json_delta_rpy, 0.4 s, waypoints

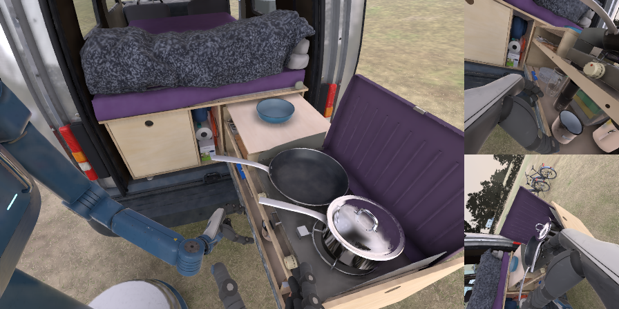R 591 -167 1173, 9 99 -4, 90 -10 -42, 136, tips 21 -16 175, 30 148 177, 6 149 178, -18 150 173, -40 147 146. L 648 148 768, 82 1 -57, 0 -100 -1, 116, tips 21 2 176, 34 -135 178, 9 -136 178, -14 -57 94, -30 -56 85. Camera 519 -280 1565, 16 72 -68, 97 -25 -4

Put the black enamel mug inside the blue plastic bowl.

{"right": {"position": {"x": -0.1, "y": 0.0, "z": -1.0}, "rotation": {"roll": -0.1, "pitch": 0.0, "yaw": 0.0}}, "left": {"position": {"x": 16.2, "y": -1.8, "z": -6.7}, "rotation": {"roll": -0.1, "pitch": 1.2, "yaw": -1.5}, "grip": 0.81, "thumb": {"thumb_x": 0.0, "thumb_y": -5.0, "thumb_z": 0.0}, "index": {"index_x": 0.0, "index_y": 4.0, "index_z": 0.0}, "middle": {"middle_x": 0.0, "middle_y": 4.0, "middle_z": 0.0}, "ring": {"ring_x": -0.1, "ring_y": -0.1, "ring_z": 0.6}, "little": {"little_x": 0.3, "little_y": -0.7, "little_z": -0.3}}}
